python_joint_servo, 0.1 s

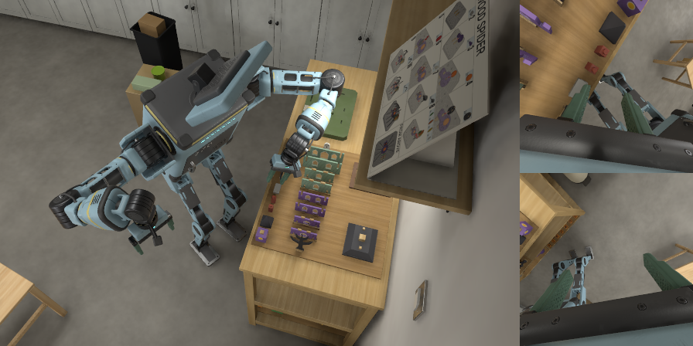R joints 166 78 -110 111 -67 116 -143, 355 -431 386, 0 0 -100, 0 -100 0, 110. L joints 114 49 -100 127 99 -61 36, 355 110 141, -13 -40 -91, -58 -71 40, 50. Torso joints 441. Base. Camera 1019 -601 1634, -41 38 -83, 69 72 -1
right.servo_j([2.894, 1.355, -1.913, 1.935, -1.171, 2.022, -2.503])
right.gripper.move(0.110)
left.servo_j([1.986, 0.861, -1.753, 2.225, 1.723, -1.058, 0.631])
left.gripper.move(0.050)
torso.move(0.441)
base.move(0.000, 0.000, 0.000)

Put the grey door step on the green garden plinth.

right.servo_j([2.894, 1.355, -1.913, 1.935, -1.171, 2.021, -2.503])
left.servo_j([2.086, 0.767, -1.897, 2.247, 1.671, -1.018, 0.646])
